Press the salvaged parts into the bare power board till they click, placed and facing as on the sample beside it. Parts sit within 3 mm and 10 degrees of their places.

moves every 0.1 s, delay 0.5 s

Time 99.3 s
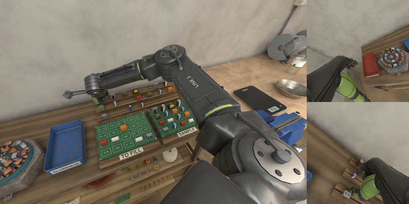C545 R434628373501600499459501591022t515521624i515573625m507544574r490540566l479539559e518553344 L362557248500600501567500425096t515512623i521394624m504394625r487393622l472396602e402520157 E458543

hold
Rt500505500i500495500
R501503500
R500506499i500495500
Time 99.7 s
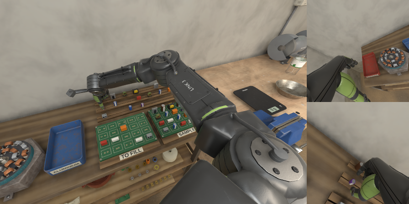C545 R433631379501600499459501591022t515521624i515573625m507544574r490540566l479539559e514557343 L362558247500600501567500425096t515512623i521394624m504394625r487393622l472396602e402520157 E458543

R500508499t500504500i500495500
R501507499i500495500
R502505500t500503500i501495500
R502503500t500504500i501495500
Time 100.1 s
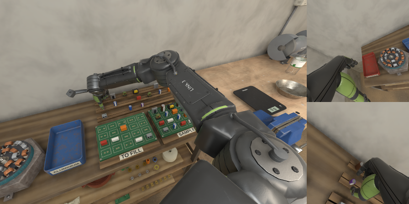C545 R433632379501600500459501591019t515523624i515571625m507544574r490540566l479539559e514557343 L362558247500600501567500425096t515512623i521394624m504394625r487393622l472396602e402520157 E458543

Ri501495500
Rt500504500i500495500
Rt500504500i500495500
R501498500t500504500i499500500
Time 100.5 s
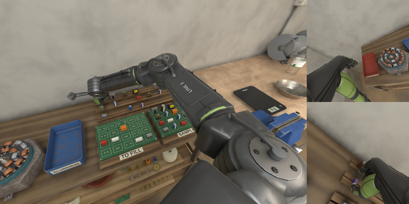C545 R432635379501600500459501591011t515527624i515565625m507544574r490540566l479539559e513559342 L362558247500600501567500425096t515512623i521394624m504394625r487393622l472396602e402520157 E458543

R501495500t500502499i501496498
R502491499t501507497i502490496m500500498r500501498l500500499
R506486497t501512496i503485495m500500497r500500497l501500497
R511483493t501514496m500500497
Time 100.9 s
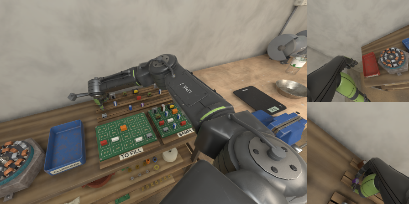C545 R432636379501600500459501591005t515531624i516560626m507544574r490540566l479539559e513560342 L362558247500600501567500425096t515512623i521394624m504394625r487393622l472396602e402520157 E458543

R520487487m500500497r500500497e520487506
R529494482m500500497r500500497l501501498e526489507
R537498476i501487495m500500497l501501498e534489507
R543499472t502513496m500500497r500500497l500500498e538491506
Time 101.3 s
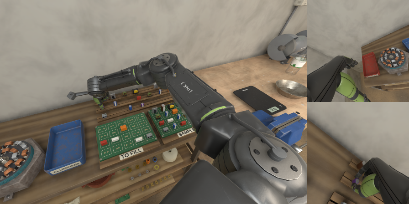C545 R433634378501600500459501591004t515532624i516558625m507544573r490541565l478539559e513559342 L362558247500600501567500425096t515512623i521394624m504394625r487393622l472396602e402520157 E458543

R546499470m500500497l500500498
R546500470499500500500
R546499470m500500497r500501498l500501498
R545501470e538498499
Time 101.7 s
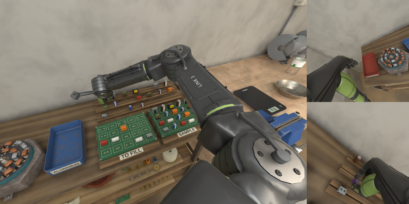C545 R442629372501600500459500591003t515533624i517558625m507544569r490540561l479540555e522554345 L362558247500600501567500425096t515512623i521394624m504394625r487393622l472396602e402520157 E458543

R540502474
R532501479m500501498r499501499l500501499
R523503484
R514501490
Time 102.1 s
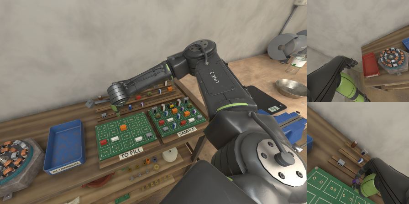C545 R461629360500600500459500591003t515533624i516558625m507544566r490540559l479540553e539551347 L362557248500600501567500425096t515512623i521394624m504394625r487393622l472396602e402520157 E458543

R507500496r500501499
hold
hold
hold
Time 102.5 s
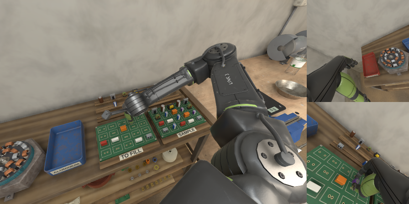C545 R476631349500600499459501591003t515533624i516558625m507545563r490541557l479541552e554553347 L362558248500600501567500425096t515512623i521394624m504394625r487393622l472396602e401520157 E458543

hold
R500500499500503500500
R499502499500506500500
R499503499
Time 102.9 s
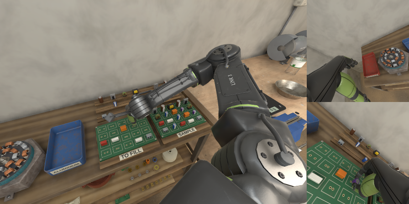C545 R479631348501600499459501591004t515533624i516558625m507545563r490542556l478542551e557553346 L362558248500600501567500425096t515512623i521394624m504394625r487393622l472396602e401520157 E458543

R500503499
R501504500
R501505500
hold
hold
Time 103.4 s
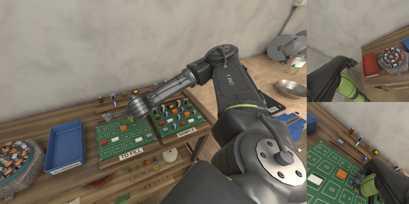C545 R478632348501600499463501593004t515533624i516558625m507545563r490542556l478542551e555554346 L362558248500600501567500425096t515512623i521394624m504394625r487393622l472396602e401520157 E458543

R502502500
hold
R502502500499501500500t503517494i503484494
R503503500498502501500t505528488i505474487m500500501
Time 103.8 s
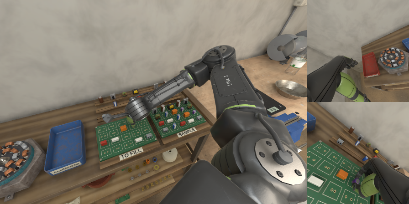C545 R478633348501600499464501593003t515533624i516558625m507545563r490542556l478542551e554555347 L362558248500600501567500425096t515512623i521394624m504394625r487393622l472396602e401520157 E458543

R503503500498503502500t506533484i507469483
R503505500t505533484i506467482r500501500e500499500
R503507500
R503509500m500500499
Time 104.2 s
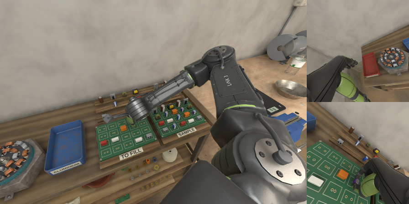C545 R478633348500600499464501593004t515533624i516558625m507545563r490542556l478542551e554555347 L362558248500600501567500425096t515512623i521394624m504394625r487393622l472396602e401520157 E458543

R503510500
R503512500
R503513500
R503511500
